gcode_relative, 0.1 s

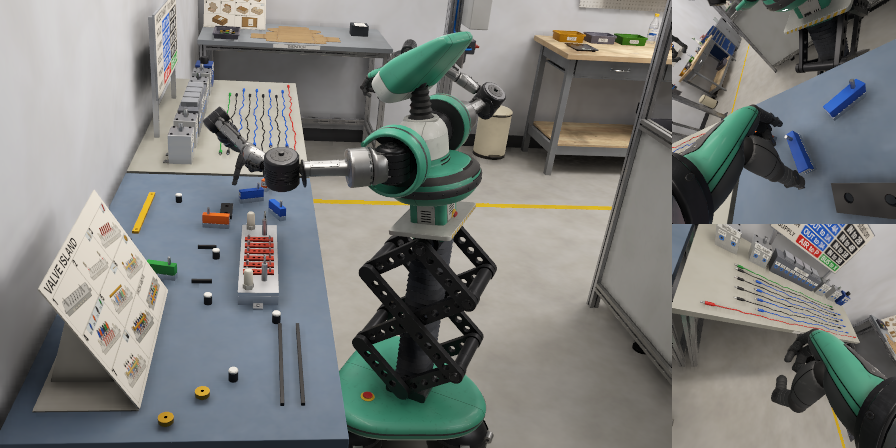R 375 -422 224, 0 2 -100, 100 0 0, 12, tips 17 27 106, 17 66 108, 6 43 74, -10 40 66, -21 40 59. L 525 175 74, 0 0 -100, 64 77 0, 62, tips 15 5 125, 15 -99 126, 6 -44 74, -10 -40 66, -22 -39 59. Base. Camera -523 1863 897, 36 -82 -44, -90 -43 7

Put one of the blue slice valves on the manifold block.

T1 G91 G1 X0.0 Y0.0 Z0.0 A0.0 B0.0 C0.0 S12.6
T2 G91 G1 X-0.7 Y0.3 Z-0.4 A0.0 B0.0 C0.0 S61.8
